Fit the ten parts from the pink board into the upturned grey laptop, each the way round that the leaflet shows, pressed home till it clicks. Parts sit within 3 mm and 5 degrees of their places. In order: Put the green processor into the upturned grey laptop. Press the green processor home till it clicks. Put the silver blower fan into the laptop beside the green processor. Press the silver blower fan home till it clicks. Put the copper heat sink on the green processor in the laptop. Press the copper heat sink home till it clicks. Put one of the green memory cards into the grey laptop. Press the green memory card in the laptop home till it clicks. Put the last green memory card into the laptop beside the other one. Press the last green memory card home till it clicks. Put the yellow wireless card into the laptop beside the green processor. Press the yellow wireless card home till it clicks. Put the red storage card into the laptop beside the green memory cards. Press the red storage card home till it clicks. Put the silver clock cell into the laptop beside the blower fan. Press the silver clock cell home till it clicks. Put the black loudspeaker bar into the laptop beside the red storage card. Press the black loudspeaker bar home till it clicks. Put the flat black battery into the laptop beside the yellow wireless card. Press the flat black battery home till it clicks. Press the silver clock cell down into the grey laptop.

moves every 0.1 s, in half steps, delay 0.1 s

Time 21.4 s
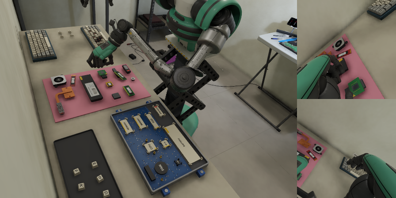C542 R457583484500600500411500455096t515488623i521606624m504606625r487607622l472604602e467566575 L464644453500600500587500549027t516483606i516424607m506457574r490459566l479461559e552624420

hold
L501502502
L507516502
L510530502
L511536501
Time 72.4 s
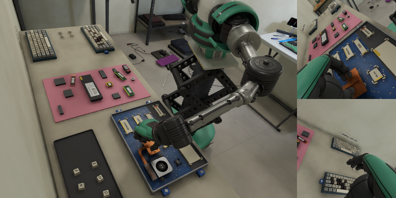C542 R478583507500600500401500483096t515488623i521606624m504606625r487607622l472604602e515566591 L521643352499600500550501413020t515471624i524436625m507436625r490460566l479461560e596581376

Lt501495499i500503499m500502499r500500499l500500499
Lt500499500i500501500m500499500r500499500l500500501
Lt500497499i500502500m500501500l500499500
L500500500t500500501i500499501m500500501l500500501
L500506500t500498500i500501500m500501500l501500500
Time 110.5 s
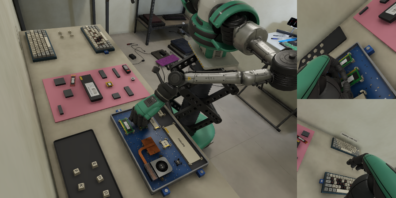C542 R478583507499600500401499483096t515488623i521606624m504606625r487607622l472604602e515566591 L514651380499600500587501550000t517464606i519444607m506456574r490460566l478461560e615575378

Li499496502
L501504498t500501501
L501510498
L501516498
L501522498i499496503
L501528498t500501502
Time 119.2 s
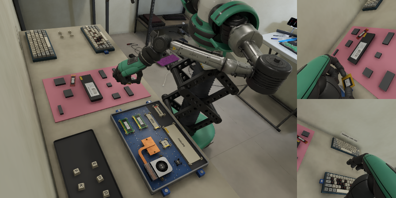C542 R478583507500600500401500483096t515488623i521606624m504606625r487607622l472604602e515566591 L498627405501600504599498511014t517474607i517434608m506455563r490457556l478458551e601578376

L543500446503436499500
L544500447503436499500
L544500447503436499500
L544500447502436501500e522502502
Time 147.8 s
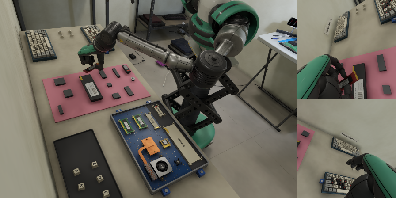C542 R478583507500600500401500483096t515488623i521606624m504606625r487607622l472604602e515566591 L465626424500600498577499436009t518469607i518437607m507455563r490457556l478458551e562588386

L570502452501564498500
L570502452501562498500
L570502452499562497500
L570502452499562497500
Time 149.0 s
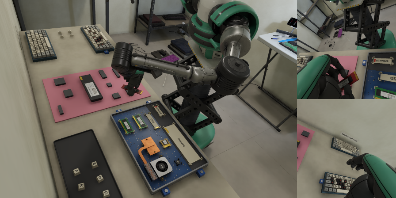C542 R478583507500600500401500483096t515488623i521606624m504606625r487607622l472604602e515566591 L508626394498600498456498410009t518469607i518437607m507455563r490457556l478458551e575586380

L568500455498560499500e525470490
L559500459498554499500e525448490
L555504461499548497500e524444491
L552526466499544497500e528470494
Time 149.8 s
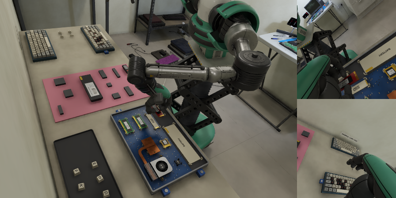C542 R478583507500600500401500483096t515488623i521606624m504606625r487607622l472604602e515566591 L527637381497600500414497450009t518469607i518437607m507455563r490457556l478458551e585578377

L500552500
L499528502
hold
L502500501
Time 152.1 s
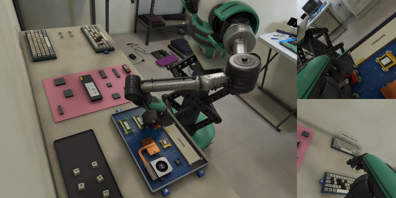C542 R478583506500600500401500483096t515488623i521606624m504606625r487607622l472604602e515566591 L526650382497600502413499451009t516469606i518437607m507455563r490457556l478458551e582582378

L500500500
L500496500500498500500
L500492500500496500500
L500492500500492500500
L502498501500490500500
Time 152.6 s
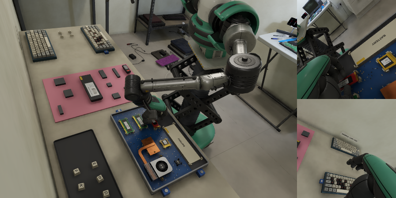C542 R478583507500600500401500483096t515488623i521606624m504606625r487607622l472604602e515566591 L526650382497600502414499450009t516469606i518436608m507455563r490457556l478458551e582581378

L503506499500492500500t502494497
L500510500
L500508500
hold
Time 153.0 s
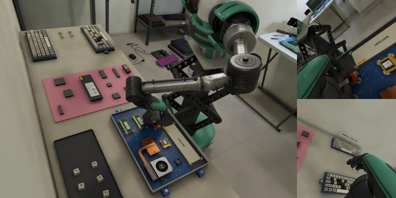C542 R478583507500600500401500483096t515488623i521606624m504606625r487607622l472604602e515566591 L526651381497600502416499445009t517469606i518437608m507455563r490457556l478458551e582582378

hold
Lt501495498i501504499
Lt500498499i500501499
Lt500501500i500499500
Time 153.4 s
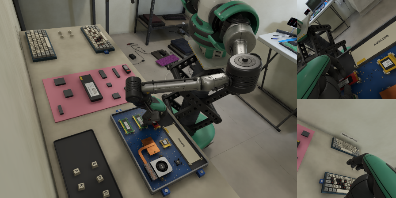C542 R478583507500600500401500483096t515488623i521606624m504606625r487607622l472604602e515566591 L526651382497600502416499445009t517469606i518437607m507455563r490457556l478458551e582582378

Lt500502500
Lt500503500i500498500
L500498500m500501503r500501502l500501501
Li499498500m500501507r500503503l501502505
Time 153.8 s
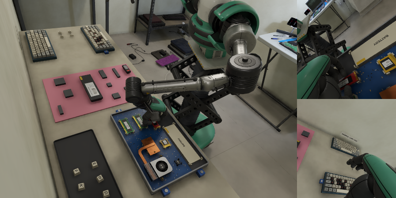C542 R478583507500600500401500483096t515488623i521606624m504606625r487607622l472604602e515566591 L526651381497600502416499445012t517472606i518435607m507455563r490457556l478458551e582582378

L500494500m500502507r500502506l500501504
L500492500m500500506r500501504l501502504
L500492500m500500505l501501504
L499494502500502500500t501497500i500502500r500500505l501501504
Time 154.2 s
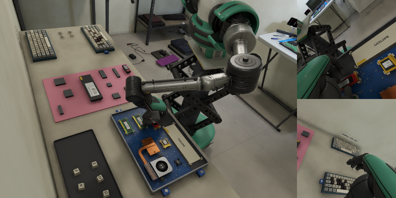C542 R478583507500600500401500483096t515488623i521606624m504606625r487607622l472604602e515566591 L526650381497600502416499445013t517472606i517434607m507457572r490460562l479461556e582582378

L492496509499506497500t501495500i501504500
L487498518498512496500i501504500e478494505
L488500516498510496500i500504500
Li500503500
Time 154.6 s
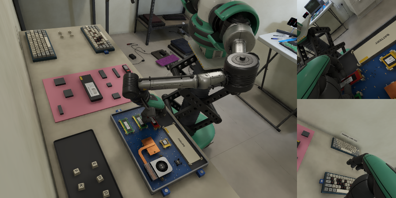C542 R478583507500600500401500483096t515488623i521606624m504606625r487607622l472604602e515566591 L524650384499600501413500450006t518468606i518437607m507457574r490460566l479461559e580581378

Lt500499500
Lt500502500
Lt500499499i500503499m500500499r500500498l500499499
Lt500496500i500503500m500500501r499500500l500499500
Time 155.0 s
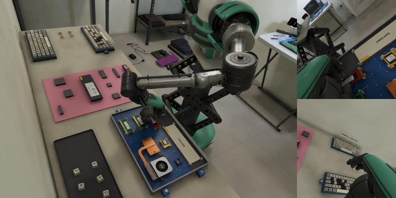C542 R478583506499600500401499483096t515488623i521606624m504606625r487607622l472604602e515566591 L524650384500600501413500451004t518468606i518440607m507457574r490460566l479461559e579581378

Lt500498500i500501500m499500500r499500500
Li500501501m500500501r500500501l500500501
Lt500501500i500501500
Lt500498499i500503499m500500499r500500499l500500499
Lt500501500i500501500m500499500r501500500l501500500
Lt500498499i500502499m500499500r500500499
L500500500t500499501i500499501r500500501
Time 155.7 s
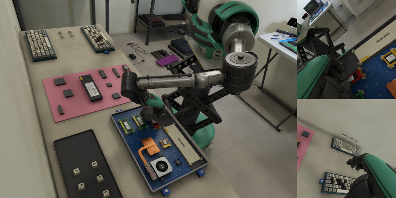C542 R478583507500600500401500483096t515488623i521606624m504606625r487607622l472604602e515566591 L524650384500600501413500451000t518465606i519443607m507457574r490460566l479461559e579581378

L500504500t500499500i500501500r499500500
L500506500t500500501i500499501r500500501
L500508500i500499500
hold
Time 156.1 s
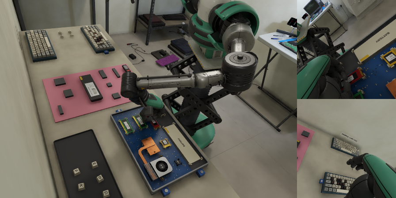C542 R478583507499600500401499483096t515488623i521606624m504606625r487607622l472604602e515566591 L524650384500600500413500451000t518464606i519443607m507456574r490460566l479461559e578581379

hold
Li499498502
hold
hold
L502512501i499498502
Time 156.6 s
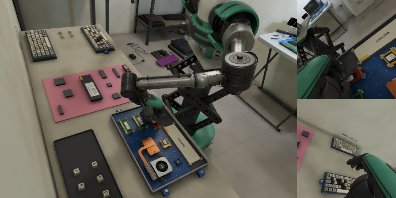C542 R478583507500600500401500483096t515488623i521606624m504606625r487607622l472604602e515566591 L524650384500600500413500451000t518464606i519443607m507456574r490460566l479461559e578581379

L502518501
L500522500t499500501i499497503
L500526500i499498502
L501528498t500498500i500501501m500500499r500500499l500500499
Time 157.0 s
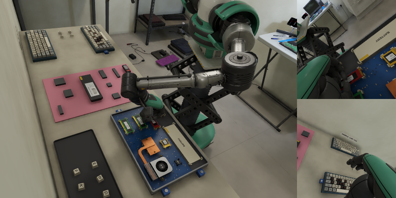C542 R479583507499600500401499483096t515488623i521606624m504606625r487607622l472604602e515566591 L524651384500600500413500451000t518464605i519443606m507456574r490460566l479461559e578581379

L501524498t500497500m500500498r500500498l500500498
L501510498t501499501i500500502m500500499l500500499
L499496497t500502502i499497503m500500501r499500500l500500501
L499494497t500504502i499496503r500500501
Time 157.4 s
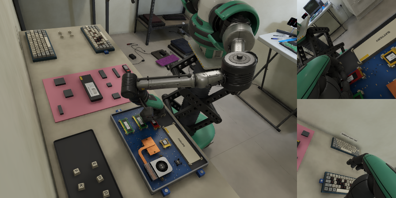C542 R479583507499600500401499483096t515488623i521606624m504606625r487607622l472604602e515566591 L524651384500600500413500451000t517462604i519444605m507456572r490460565l479461558e578582379

Li499496503
Lt500502501i499497502r500500501
Li499497502
L500496500
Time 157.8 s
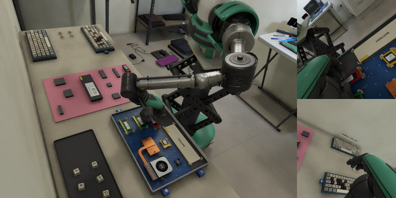C542 R478583507500600500401500483096t515488623i521606624m504606625r487607622l472604602e515566591 L524650384500600500413500451003t517466606i518441608m507456574r490460566l479461559e579581378

L500480500
L500458500i500499500
L499428502500498500500i500500499
L497406508500494500500t500502500i500498499
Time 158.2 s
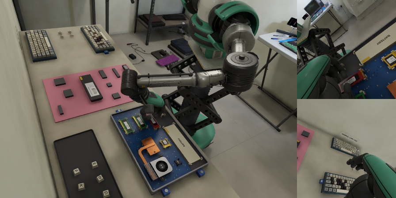C542 R478583506500600500401500483096t515488623i521606624m504606625r487607622l472604602e515566591 L524645384500600501413500451004t517466606i518439609m507456574r490460566l479461559e580580378

L490408527500482500500t500506501i500495500
L481426549500466500500t500505500
L475458567500452500500e500486500
L474484576500446500500
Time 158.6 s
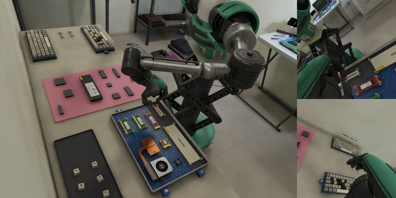C542 R478583507500600500401500483096t515488623i521606624m504606625r487607622l472604602e515566591 L521627391499600500423499437011t517471607i518434608m507456574r490460566l479461559e581577378

L472498579501444498500
L472500579503444499500
L471500581502442501500
L472500579501442503500
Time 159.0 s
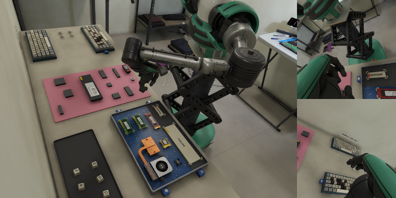C542 R478583507500600500401500483096t515488623i521606624m504606625r487607622l472604602e515566591 L515626407500600500453500412012t517472606i518434608m507456574r490460566l479461559e581577378

L474502580502444501500
L471502581502444501500
L471502581502442501500e506494499
L471502581501442503500
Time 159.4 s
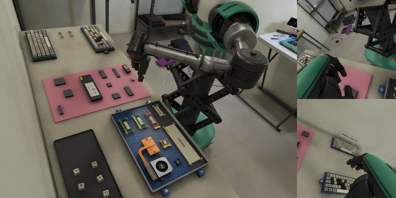C542 R478583507500600500401500483096t515488623i521606624m504606625r487607622l472604602e515566591 L510626421500600500486500401012t517472606i518434608m507456574r490460566l479461559e583577377

L471500581501442503500
L472502579501444503500
L474516573501448503500
L478532566502454501500
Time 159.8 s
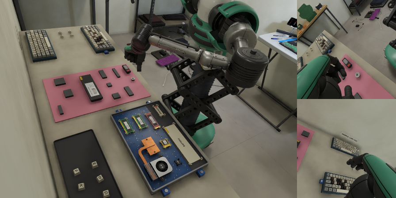C542 R478583507500600500401500483096t515488623i521606624m504606625r487607622l472604602e515566591 L504627440500600499531499405012t517472606i518434608m507456574r490460566l479461559e581576378

L485554547502468501500
L490568527501482503500
L496568510501492503500
L501552503e493506503
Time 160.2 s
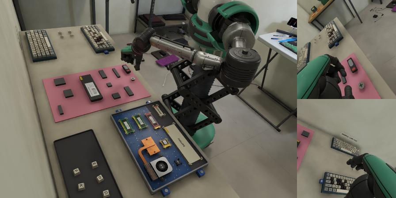C542 R478583507500600500401500483096t515488623i521606624m504606625r487607622l472604602e515566591 L501636448500600500549500413012t517472606i518434608m507456574r490460566l479461559e578578379

L502530501
hold
hold
hold
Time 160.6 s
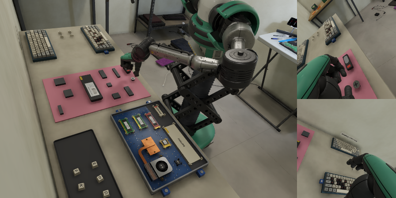C542 R478583507500600500401500483096t515488623i521606624m504606625r487607622l472604602e515566591 L501643448500600500550500413012t517472606i518434608m507456574r490460566l479461559e577579379

L503516499498500499500
L507532500
L509540501
L507538500
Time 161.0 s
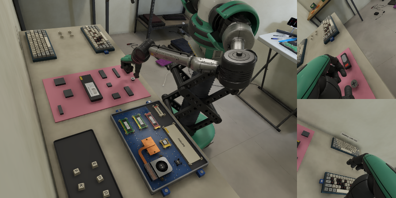C542 R478583507500600500401500483096t515488623i521606624m504606625r487607622l472604602e515566591 L501647448500600499550499413012t517472606i518434608m507456574r490460566l479461559e577579379

L503532499
L503524499
hold
hold
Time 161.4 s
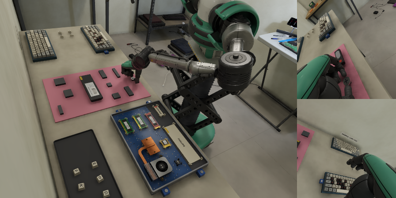C542 R478583507500600500401500483096t515488623i521606624m504606625r487607622l472604602e515566591 L502654448500600499550499413012t517472606i518434608m507456574r490460566l479461559e576582379

hold
L500500500t500497500i500503499
Lt500497499r500500499l500500499
Lt500498500r501500500l501500500
Lt500501500r501500500
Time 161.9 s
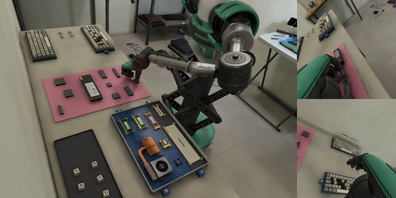C542 R478583507500600500401500483096t515488623i521606624m504606625r487607622l472604602e515566591 L502654448500600499550499413009t518470606i518436608m507456574r490460566l478461559e576582379

Lt500498499i500503499m500500499r500500499l500500499
Lt500496498i500504498m500500497r499500497l500500497
L500496500i501504499
L500490500i501504499m500500497r500500497l501499497
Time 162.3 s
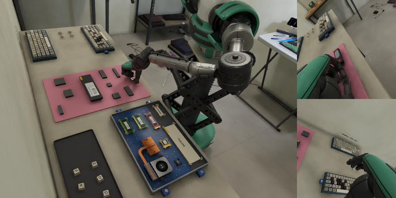C542 R478583507500600500401500483096t515488623i521606624m504606625r487607622l472604602e515566591 L502654448500600499550499413007t517468606i518438607m507456572r490460565l479461558e576582379

L500480500t501496499m500500497r500500497
L500468500i500504499m500500497l501499498
L500462500m500500497r500500497l500500498
L500466500t500495498m500500497l500500498
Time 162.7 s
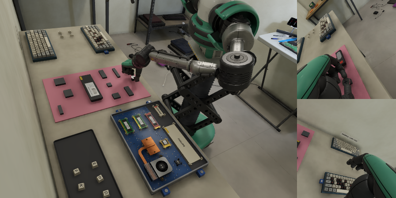C542 R478583507500600500401500483096t515488623i521606624m504606625r487607622l472604602e515566591 L502650448500600499550499413006t518468606i518439607m507456568r490460561l479460555e577581379

L502476501i501504499m500500497r500499497l500500498
hold
L500496500m500499497l500499498
Lr500499499
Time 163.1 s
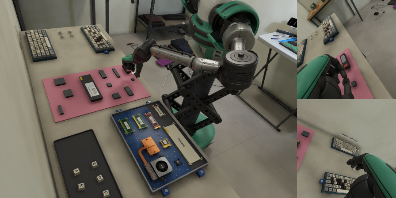C542 R478583507500600500401500483096t515488623i521606624m504606625r487607622l472604602e515566591 L502645448500600499550499413006t517468607i518439608m507456565r490459558l479460552e578580379

hold
L500490500
L500472500r499499499
L501444494
